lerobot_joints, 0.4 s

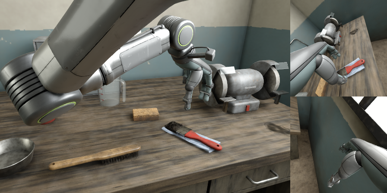R joints 14 53 121 45 -88 28, 567 -452 273, 0 0 -100, 100 0 0, 114, tips 18 -13 147, 25 124 148, 5 125 149, -15 125 145, -33 123 122. L joints -10 50 131 44 -71 13, 435 412 166, 1 0 -100, -96 28 -1, 80, tips 18 -7 148, 28 -104 149, 8 -105 149, -12 -48 79, -26 -47 71. Torso joints 883. Camera -170 280 435, 81 43 -40, 47 -88 1
{"right_j1.pos": 14.2, "right_j2.pos": 52.8, "right_j3.pos": 120.9, "right_j4.pos": 45.1, "right_j5.pos": -87.7, "right_j6.pos": 27.9, "right_grip.pos": 100, "right_thumb_x.pos": 17.7, "right_thumb_y.pos": -12.6, "right_thumb_z.pos": 147.0, "right_index_x.pos": 25.1, "right_index_y.pos": 124.1, "right_index_z.pos": 148.4, "right_middle_x.pos": 4.7, "right_middle_y.pos": 124.6, "right_middle_z.pos": 149.1, "right_ring_x.pos": -14.9, "right_ring_y.pos": 125.1, "right_ring_z.pos": 144.7, "right_little_x.pos": -33.4, "right_little_y.pos": 122.9, "right_little_z.pos": 122.4, "left_j1.pos": -9.6, "left_j2.pos": 49.7, "left_j3.pos": 131.4, "left_j4.pos": 44.0, "left_j5.pos": -70.9, "left_j6.pos": 12.7, "left_grip.pos": 70, "left_thumb_x.pos": 18.0, "left_thumb_y.pos": -7.0, "left_thumb_z.pos": 147.9, "left_index_x.pos": 28.1, "left_index_y.pos": -104.4, "left_index_z.pos": 149.2, "left_middle_x.pos": 7.6, "left_middle_y.pos": -104.6, "left_middle_z.pos": 148.9, "left_ring_x.pos": -11.6, "left_ring_y.pos": -47.8, "left_ring_z.pos": 78.6, "left_little_x.pos": -25.6, "left_little_y.pos": -46.7, "left_little_z.pos": 70.7, "t1.pos": 882.6}

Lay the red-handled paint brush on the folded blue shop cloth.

{"right_j1.pos": 14.2, "right_j2.pos": 52.8, "right_j3.pos": 120.9, "right_j4.pos": 45.1, "right_j5.pos": -87.7, "right_j6.pos": 27.9, "right_grip.pos": 100, "right_thumb_x.pos": 17.7, "right_thumb_y.pos": -12.6, "right_thumb_z.pos": 147.0, "right_index_x.pos": 25.1, "right_index_y.pos": 124.1, "right_index_z.pos": 148.4, "right_middle_x.pos": 4.7, "right_middle_y.pos": 124.6, "right_middle_z.pos": 149.1, "right_ring_x.pos": -14.9, "right_ring_y.pos": 125.1, "right_ring_z.pos": 144.7, "right_little_x.pos": -33.4, "right_little_y.pos": 122.9, "right_little_z.pos": 122.4, "left_j1.pos": -9.4, "left_j2.pos": 50.7, "left_j3.pos": 132.5, "left_j4.pos": 44.7, "left_j5.pos": -71.6, "left_j6.pos": 14.1, "left_grip.pos": 70, "left_thumb_x.pos": 18.1, "left_thumb_y.pos": -7.5, "left_thumb_z.pos": 147.9, "left_index_x.pos": 28.1, "left_index_y.pos": -104.5, "left_index_z.pos": 149.2, "left_middle_x.pos": 7.6, "left_middle_y.pos": -104.8, "left_middle_z.pos": 148.9, "left_ring_x.pos": -11.6, "left_ring_y.pos": -48.2, "left_ring_z.pos": 78.4, "left_little_x.pos": -25.1, "left_little_y.pos": -46.8, "left_little_z.pos": 70.6, "t1.pos": 882.6}
